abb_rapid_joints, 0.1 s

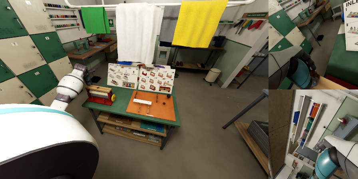R joints -29 20 50 136 53 -12 87, 396 -562 411, 91 39 15, 39 -92 3, 119, tips 21 -14 152, 30 130 154, 6 130 155. L joints 12 51 35 82 19 -82 40, 464 929 189, 0 0 -100, -31 -95 0, 22, tips 21 -38 153, 30 -82 154, 6 -78 155. Torso joints 540. Base. Head 37 39. Camera 132 52 750, 62 47 -63, 61 -79 0
T_ROB_R: MoveAbsJ [-28.5,20.0,49.5,135.7,52.6,-11.7,86.9], vmax, fine, tool0;
T_ROB_R: g_MoveTo 119.0;
T_ROB_R: Set_thumb [21.3,-13.6,151.9];
T_ROB_R: Set_index [29.9,129.6,153.6];
T_ROB_R: Set_middle [5.8,130.2,154.5];
T_ROB_L: MoveAbsJ [12.3,50.5,35.2,82.3,18.9,-81.6,39.8], vmax, fine, tool0;
T_ROB_L: g_MoveTo 22.3;
T_ROB_L: Set_thumb [21.4,-37.6,153.1];
T_ROB_L: Set_index [30.1,-82.1,154.4];
T_ROB_L: Set_middle [5.9,-78.4,154.7];
Set_torso [540.4];
Set_base [0.0,0.0,0.0];
Set_head [37.4,38.9];

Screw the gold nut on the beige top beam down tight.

T_ROB_R: MoveAbsJ [-28.5,19.9,49.6,135.7,52.5,-11.7,86.9], vmax, fine, tool0;
T_ROB_R: Set_thumb [21.2,-13.5,151.9];
T_ROB_L: MoveAbsJ [12.3,50.5,35.1,82.3,18.9,-81.5,39.7], vmax, fine, tool0;
T_ROB_L: g_MoveTo 14.0;
T_ROB_L: Set_thumb [22.4,-45.6,151.1];
T_ROB_L: Set_index [30.1,-74.1,153.4];
T_ROB_L: Set_middle [6.0,-75.4,153.7];
Set_base [0.1,0.0,0.0];
Set_head [37.3,38.9];
